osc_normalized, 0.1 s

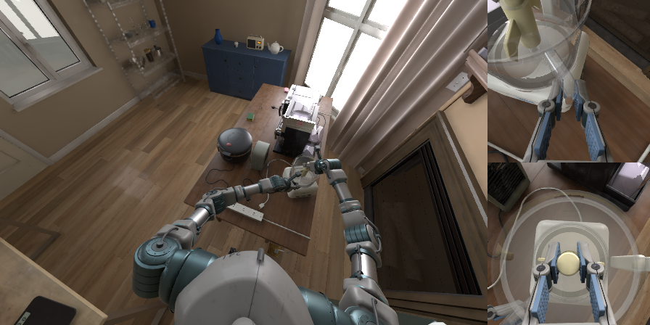R 717 -176 1017, 53 30 -79, 50 -87 0, 21. L 593 -141 954, 49 -59 -64, -78 -63 -1, 13. Base. Head 17 54. Camera 59 20 1823, 56 18 -81, 30 -95 0

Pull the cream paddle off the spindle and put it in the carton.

[0.001, -0.003, 0.024, 0.000, 0.000, 0.000, 0.99, 0.000, 0.000, 0.000, 0.000, 0.000, 0.000, 0.99, 0.000, 0.000, 0.000, 0.000, 0.000]
